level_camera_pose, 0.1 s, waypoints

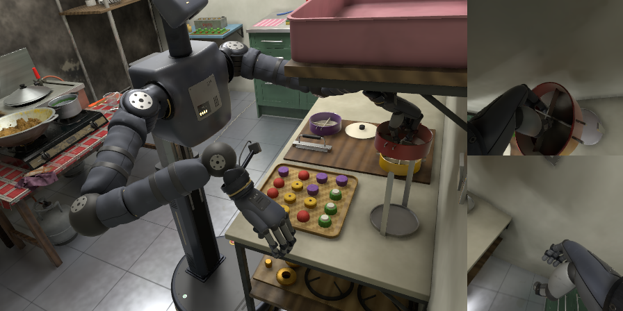R 8 588 540, 0 100 0, 80 0 -60, 47, tips 15 16 124, 21 78 125, 4 79 125, -12 79 122, -28 81 109. L 393 547 814, -1 100 0, -100 -1 -1, 0, tips 16 -35 124, 16 -55 125, 6 -45 63, -10 -43 56, -22 -42 51. Base. Camera 833, -8 55 83, 99 14 0
R502647385500600500580500440047t500500500i500500500m500500500r500500500l500500500 L598637453499600500400499499000t500500500i500500500m500500500r500500500l500500500 B500500500

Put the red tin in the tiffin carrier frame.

L598639449499600499400499499000t502488496i502512495l501500500
